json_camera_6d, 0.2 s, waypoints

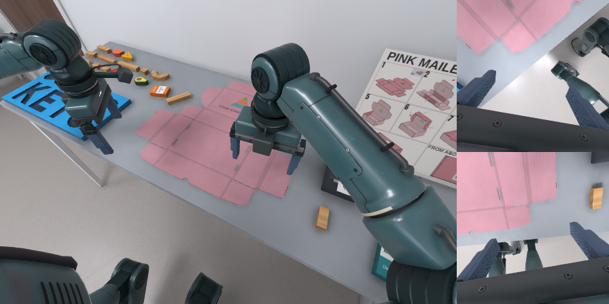R 74 18 446, 2 60 80, 93 27 -23, 110. L -287 -53 509, 1 61 80, 15 79 -60, 110. Base. Camera 1303, -1 -61 -80
{"right": {"position": [0.074, 0.018, 0.446], "rotation": [0.357, -0.749, 0.558, 0.934, 0.270, -0.234], "gripper": 0.110}, "left": {"position": [-0.287, -0.053, 0.509], "rotation": [0.989, -0.127, 0.080, 0.149, 0.785, -0.601], "gripper": 0.110}, "base": [0.000, 0.000, 0.000]}

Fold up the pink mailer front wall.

{"right": {"position": [0.074, 0.018, 0.446], "rotation": [0.357, -0.748, 0.559, 0.934, 0.271, -0.234], "gripper": 0.110}, "left": {"position": [-0.287, -0.053, 0.509], "rotation": [0.989, -0.126, 0.080, 0.149, 0.784, -0.602], "gripper": 0.110}, "base": [0.052, 0.011, -0.049]}
